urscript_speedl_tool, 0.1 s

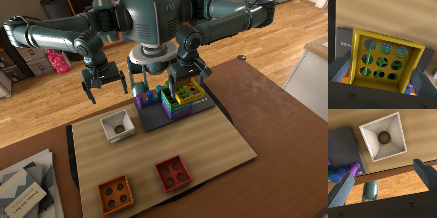R -225 487 474, 0 100 0, -92 0 -39, 109. L 59 500 501, 1 100 -1, -92 0 -40, 99. Base. Camera 683, -4 77 63, 100 5 0

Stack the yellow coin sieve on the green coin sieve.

speedl(in_tool([0.000, 0.000, 0.000, 0.00, 0.00, 0.00]), a=5) # right
rq_move(1) # right
speedl(in_tool([-0.117, 0.048, 0.068, 0.00, 0.00, 0.00]), a=5) # left
rq_move(47) # left
set_base([0.000, 0.000, 0.00])
